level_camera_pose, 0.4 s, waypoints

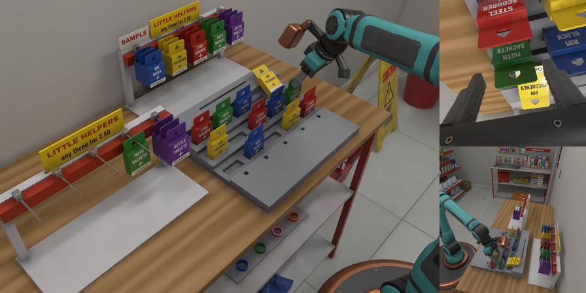R 265 725 1094, -30 91 29, -69 0 -72, 69. Camera 854, 1 68 74, 100 -2 0
R566681523470591529431500428069

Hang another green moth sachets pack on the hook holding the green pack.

R562695528
